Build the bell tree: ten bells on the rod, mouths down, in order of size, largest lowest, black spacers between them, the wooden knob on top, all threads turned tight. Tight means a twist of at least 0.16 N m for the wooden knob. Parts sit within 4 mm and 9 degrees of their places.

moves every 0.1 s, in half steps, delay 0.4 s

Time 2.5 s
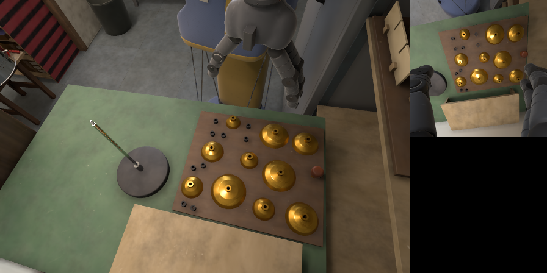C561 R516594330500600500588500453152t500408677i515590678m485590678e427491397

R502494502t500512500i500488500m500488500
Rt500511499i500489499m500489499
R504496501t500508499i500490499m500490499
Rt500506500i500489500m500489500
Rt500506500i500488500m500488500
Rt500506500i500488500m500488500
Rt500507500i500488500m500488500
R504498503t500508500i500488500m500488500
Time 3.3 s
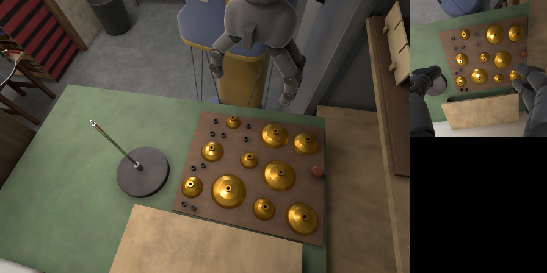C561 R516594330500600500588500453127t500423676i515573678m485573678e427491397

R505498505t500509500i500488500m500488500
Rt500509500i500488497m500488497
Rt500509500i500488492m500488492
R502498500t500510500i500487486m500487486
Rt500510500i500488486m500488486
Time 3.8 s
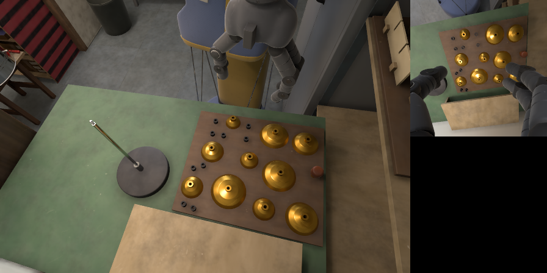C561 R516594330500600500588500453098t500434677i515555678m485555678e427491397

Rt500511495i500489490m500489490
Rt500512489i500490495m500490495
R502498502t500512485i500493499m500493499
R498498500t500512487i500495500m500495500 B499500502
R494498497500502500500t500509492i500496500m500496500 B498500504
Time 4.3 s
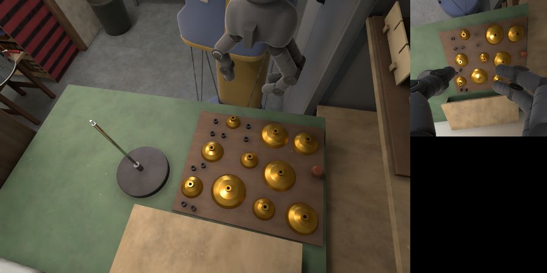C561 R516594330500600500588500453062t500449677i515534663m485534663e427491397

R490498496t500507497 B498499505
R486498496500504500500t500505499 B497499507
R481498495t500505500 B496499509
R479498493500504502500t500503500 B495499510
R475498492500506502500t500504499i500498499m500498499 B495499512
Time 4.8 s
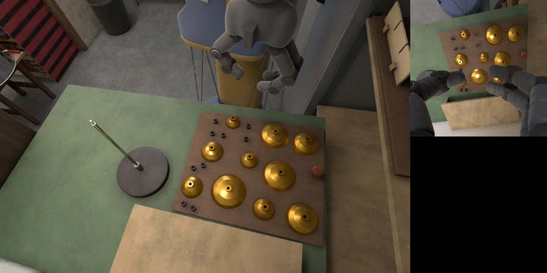C561 R516594330500600500588500453033t500468659i515524660m485524660e427491397

R473498490500506500500t500500501i500499500m500499500 B494499513
R469500489500506500500t500503499i500497499m500497499 B493499514
R463500488500506500500t500501501i500501501m500501501 B493498516
R461498488500506502500t500501500e479500507 B492498517
R460498486500508502500e480498509 B491498519
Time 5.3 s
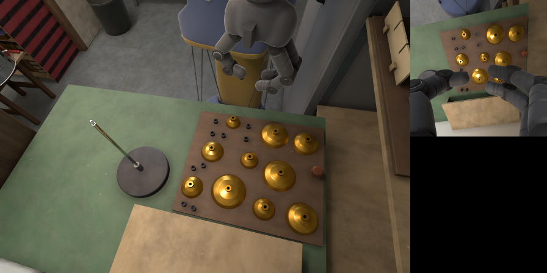C561 R516593330500600500588500453025t500474658i515522660m485522660e427491397

R462496486500508500500i500501500m500501500 B491498520
R456498485500508500500 B491498520
R452500482500508502500 B491498521
R452498482500508502500 B490498522
R452498482498510500500 B490498523
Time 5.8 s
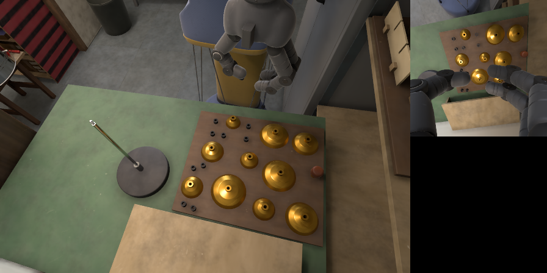C561 R515594331500600500588500453025t500475658i515523660m485523660e427492397

R450498484498510500500e466504509 B490498523
R446498482500510502500 B489498523
R448496482500510502500 B489497524
R448498482500510502500 B489497524
R446498482500508500500 B489498524
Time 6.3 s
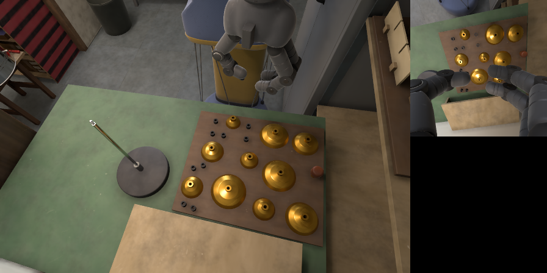C561 R515594330500600500588500453025t500475658i515523660m485523660e426494396

R448498482500508500500 B489498524
R450498484500510502500e470502508 B489497524
R450498484500510502500e472500508 B489497523
R450496484500510500500e471504506 B490498523
R452498484500510500500 B490498522
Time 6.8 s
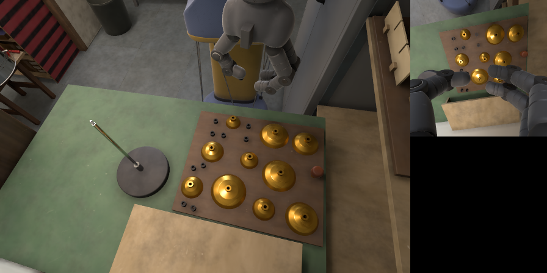C561 R515594330500600500588500453025t500475658i515523660m485523660e425495396

R454498483500508502500 B490498521
R456498485498508502500 B491498521
R458498485498508502500 B491498520
R457498487500508500500 B491498519
R463496488500508500500 B492498518
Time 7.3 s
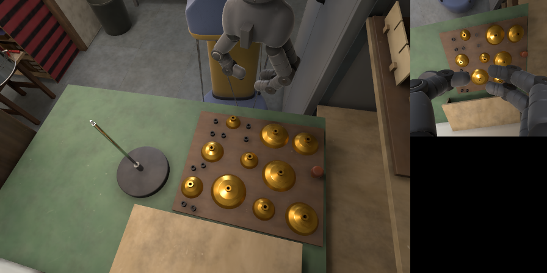C561 R515594331500600501588500453025t500475658i515523660m485523660e425496396

R463498488500506502500e481502505 B493498517
R469498489500506502500e485500506 B493499515
R471498491500506500500e483504503 B493499514
R475496494500504500500 B494499512
R477496494500504500500 B495499511
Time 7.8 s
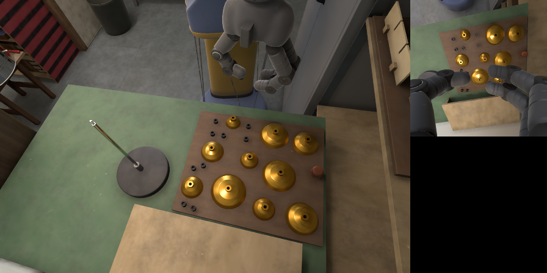C561 R515594331500600500588500453025t500475658i515523660m485523660e424497395

R481498493500504502500 B496499509
R485500494 B497499508
R490498496500502500500 B498499506
R494498499 B498499505
R496498501
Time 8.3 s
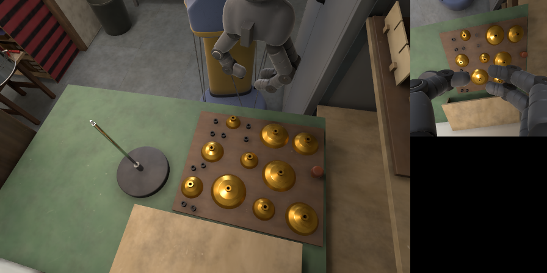C561 R515593331500600500588500453025t500475658i515523660m485523660e425497395

hold
hold
hold
R498518488494496499500e499492508
R490540472488490498500e493496507
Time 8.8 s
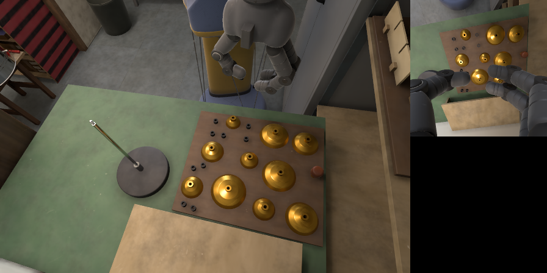C561 R515594331500600501588500453025t500475658i515523660m485523660e425498395

R484558461484486500500e479518489
R479572450480484499500e466542472
R478578444480482497500e455556465
R478580444478482497500
R478576446478482499500
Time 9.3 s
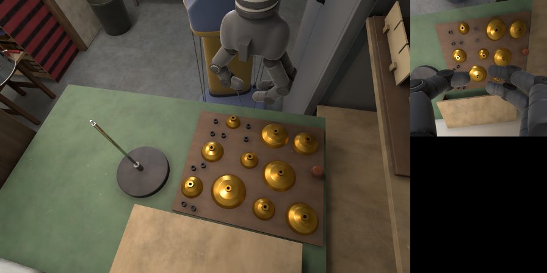C561 R513600326500600495591498458025t500475658i515523660m485523660e425497396

R480576448478482499500
R480576448476482496500e461552478
R478580446476482496500e461552480
R478580446478482497500e461558478
R478578446478482499500e463562476
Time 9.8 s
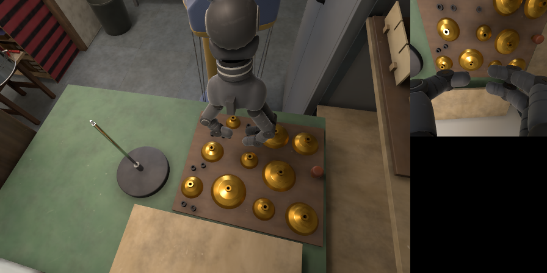C561 R507622310504597478596490475025t500475658i515523660m485523660e416509388

R483576455480484499500e467558479
R488570470486490498500e465568476
R494558485490494498500e471564477
R495548493e482546483
R500524498
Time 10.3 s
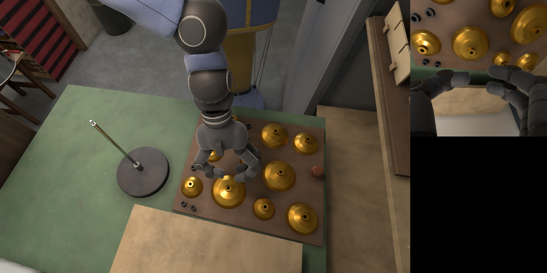C561 R501644294511592461599486494025t500475658i515523660m485523660e407523382

R504506503
hold
hold
hold
hold
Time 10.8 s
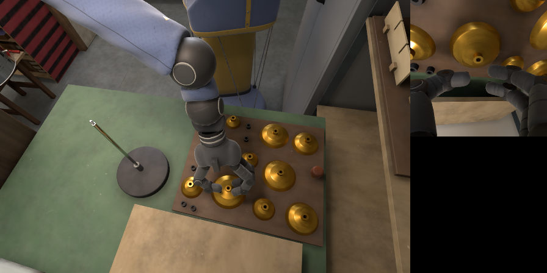C561 R499657290513589457599485499025t500475658i515523660m485523660e402534378

hold
hold
R504496501
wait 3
R501504504e491518495
R501512506e485532492
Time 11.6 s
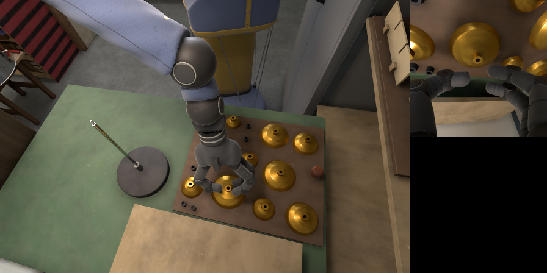C561 R499657290513589457599485499025t500475658i515523660m485523660e402534378

R501518506e485538490
R501518504e485536490
R502516502
R501516504
R503514505
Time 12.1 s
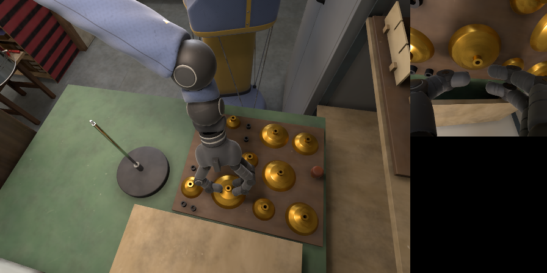C561 R500659291513589457599485499025t500475658i515523660m485523660e401537377

R502506502
hold
R502498502
Rt500504500i500496500m500496500
Rt500505500i500495500m500495500
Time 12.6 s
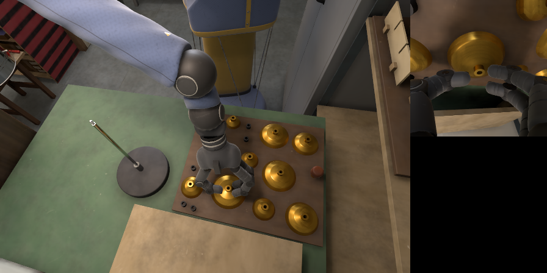C561 R500664291513589457599485499025t500475658i515523660m485523660e400542375

Ri500495500m500495500
Rt500503500i500495500m500495500
Rt500503500i500495500m500495500
Rt500503500i500499500m500495500
Rt500503500i500501500m500495500
Rt500504500m500495500
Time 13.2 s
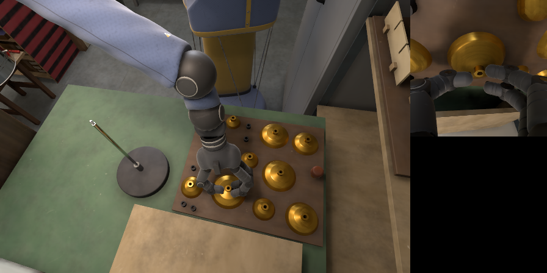C561 R499664291513589457599485499016t500480658i515519660m485519660e400543375

Rt500499500m500495500
Rt500499500i500499500m500498500
Rt500503498i500496498m500499498
Rt500507496i500493497m500496497
Rt500510495i500491496m500494496
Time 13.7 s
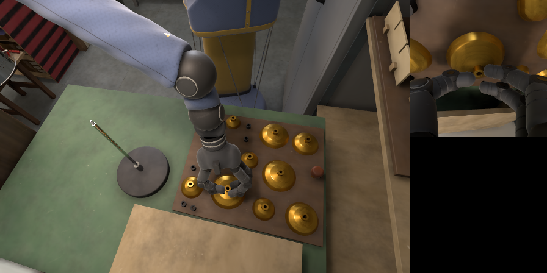C561 R499664291513589457599485499008t500484659i515517660m485512660e400543375

hold
R502494502t500510495i500490496m500496499
R502480502i500489495m500497499
R502462502t500510494i500488495
R502434502t500511493i500486493m500497499e493470517
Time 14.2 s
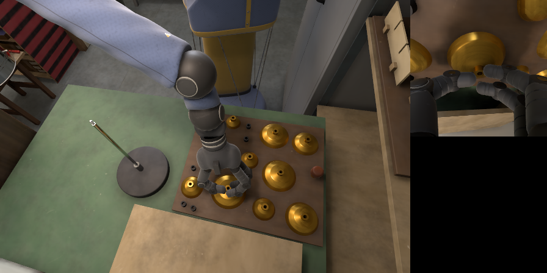C561 R499664291513589457599485499004t500485658i515517660m485506657e400543375

R501414504e492460523
R493402507t500512493i500485493e483458530
R480404511m500498500e476458535
R466410513e465462541
R455410515e456468546
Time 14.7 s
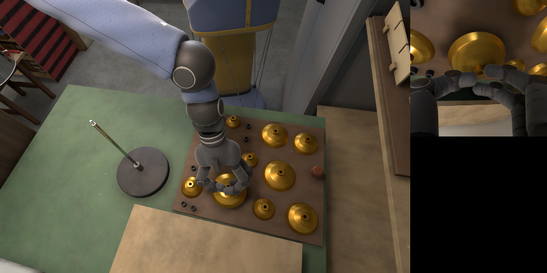C561 R499656291513589457599484499001t500486659i515517661m485502656e399539377

R451412517t500512492i500483492m500497499e454472548
R451414517e460472546
R453416517e462474547
R455414517e465476545
R451412517e464476547
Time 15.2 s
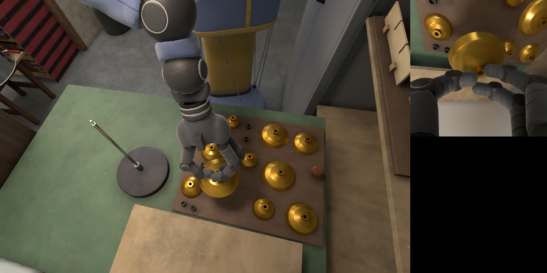C561 R492631294514589456599484499000t500487659i515518662m485500656e391527388

R451414515e469478546
R451414515e471480544
R453414517e473480544
R453414519e473482544
R451420519e473486542
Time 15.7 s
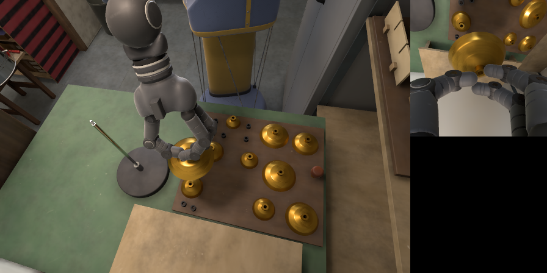C561 R478608298514589456599484499000t500487659i515517662m485500657e381519402

R442438519500500502500e467494541
R434460520e459506540
R438482521e458516534
R449496516e465518527
R472500510
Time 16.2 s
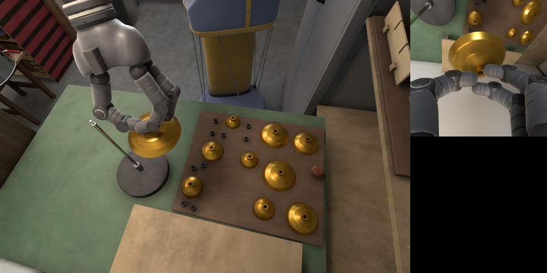C561 R463586302514589457599484499000t500487659i515517662m485500657e373513415

hold
hold
hold
hold
R499496504
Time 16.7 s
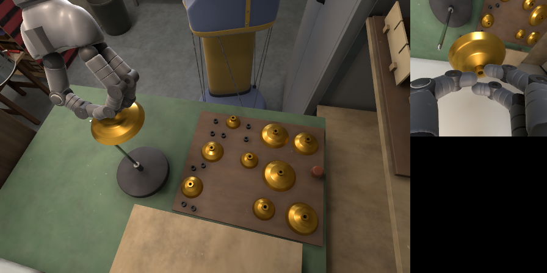C561 R448581306514589456599484499000t500487659i515517662m485500657e364515424

R499494504
hold
hold
hold
R485498508
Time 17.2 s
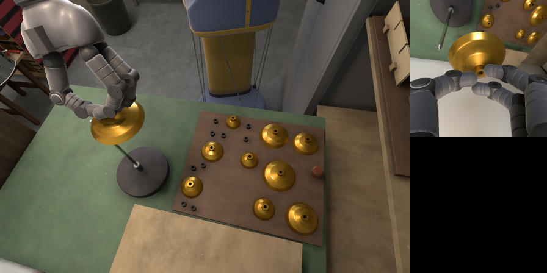C561 R448581306513589457599485499000t500487659i515517662m485500657e364515424

R464500511
R447502514
R443502515e461526528
R447502514e467522527
R460500512e475520520
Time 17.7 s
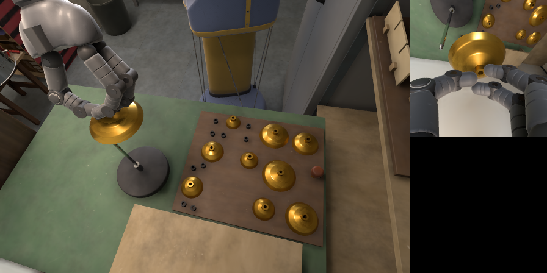C561 R447581307513589457599485499000t500487659i515517662m485500657e363515425

R481498507e484514510
Re493506503
hold
hold
hold
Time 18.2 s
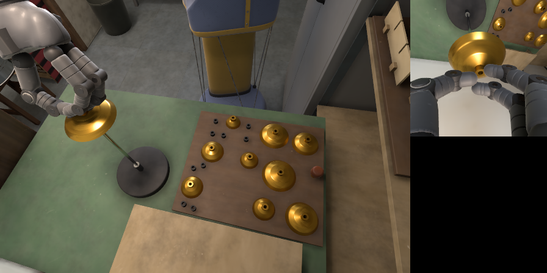C561 R432583310514589456599484499000t500487659i515517662m485500657e355521432

R499506504
R499518504
R500526502
R502530502
R504530503
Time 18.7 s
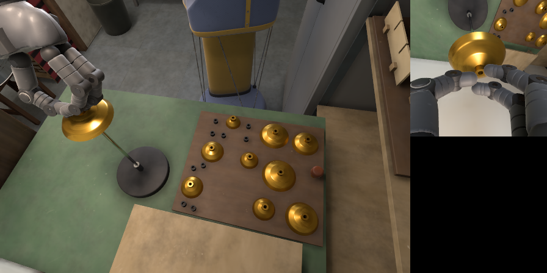C561 R432583310513589456599485499000t500487659i515517662m485500657e354521432

R503524505e490514498
R503518505e492512501
R503512505e492512501
R502506502
hold
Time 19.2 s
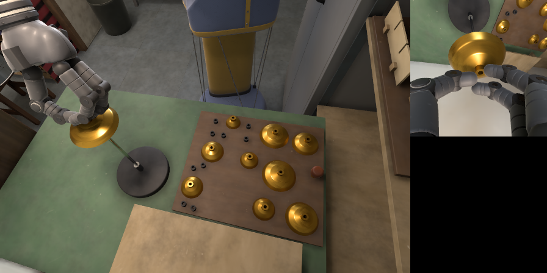C561 R431591310513589457599485499000t500487659i515517662m485500657e352525431

hold
hold
R502520502
R502548502
R502572502e483536493
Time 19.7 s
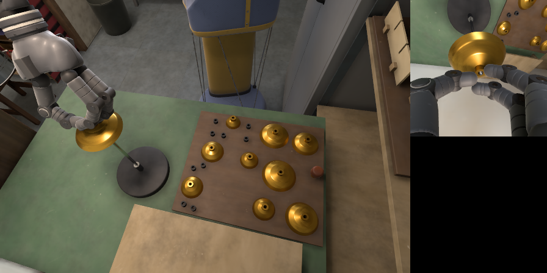C561 R431595310513589457599485499000t500487659i515517662m485500657e351526431

R502580502e483538493
R502586502e481544489
R502588502e484544487
R502590502e483544489
R502588502e485542490
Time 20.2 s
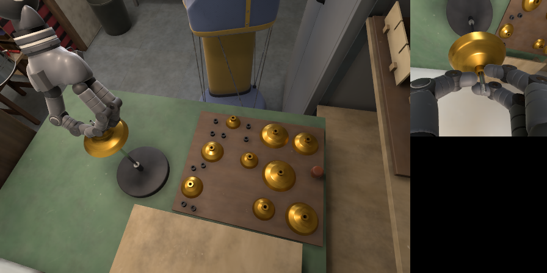C561 R431604310513589457599485499000t500487659i515517662m485500657e350531430

R502586502e488542488
R502586500e488546484
R502582500e482564483
R502574502e478578484
R500554502t500512493i500483490e481566491
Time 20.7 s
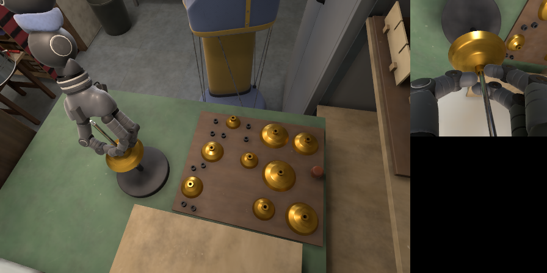C561 R431630310513589457599485499000t500487659i515517662m485500657e347540426

R500532502t500509495i500487493m500498499e488542496
R502512502t500503498i500495498m500499499
Rt500499500i500501500m500501500
Rt500497500i500502500m500502500
Rt500496500i500503500m500504500
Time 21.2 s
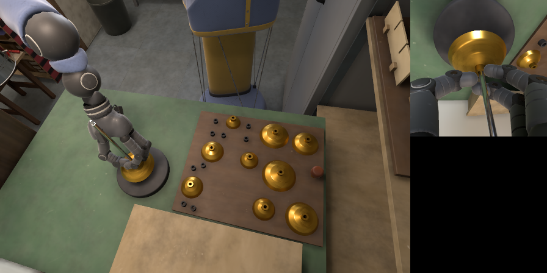C561 R431651310513589457599485499000t500487659i515517662m485500657e344555421

R502498500t500495500i500504500m500505500
Rt500490500i500511499m500519502
Rt500492499i500510498m500518503
Ri500504498m500515502
Ri500497499m500507501
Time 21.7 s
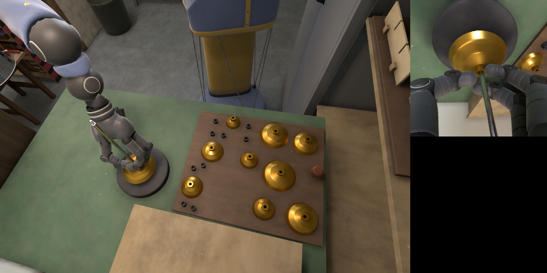C561 R431653310513589457599485499003t500485660i515520662m485502657e343557421

Ri500494500m500503501
hold
hold
R502492529
R506488556
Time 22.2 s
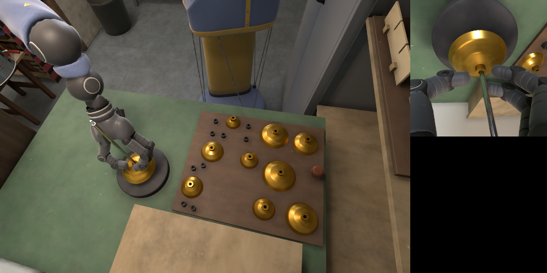C561 R431653310513589457599485499027t500475659i515528660m485522659e343557421

R518484570
R538486569e489496519
R568490555500498500500e512484488
R591492540502496500500e530474462
R600496532502496500500e538474449
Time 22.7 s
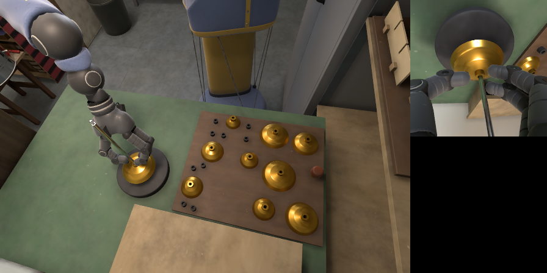C561 R432652316513589456599485499025t500475659i515523660m485523660e341558425

R600494532502496500500e545474444
R600494534502496498500e551470445
R600494532500496498500e555472444
R600494532500496498500e561470443
R596496531500494500500e561472445
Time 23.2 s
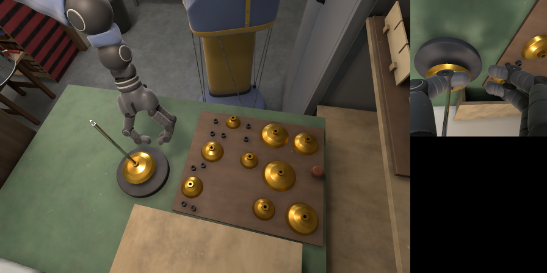C561 R450650329514589456599485501025t500475659i515523660m485523660e346553418

R589510528e559486444
R573526523500496498500e552502451
R548540516
R525548510
R511552506
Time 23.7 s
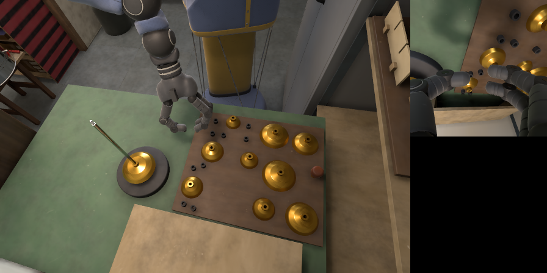C561 R478650337516589457599485505025t500475659i515523660m485523660e365542401

R504544503
R502526502
Re496506501
hold
hold
